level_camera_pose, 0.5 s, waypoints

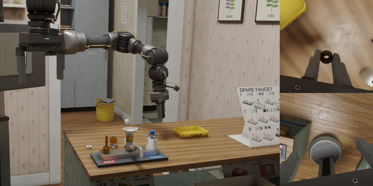R -264 153 970, 0 100 0, -65 0 -76, 110. L 121 428 1662, 12 99 -7, -47 0 -88, 22. Base. Camera 550, 1 19 98, 100 -4 0
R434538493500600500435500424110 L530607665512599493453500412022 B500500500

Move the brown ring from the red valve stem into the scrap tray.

R434538492 L566619684520598495478500402015
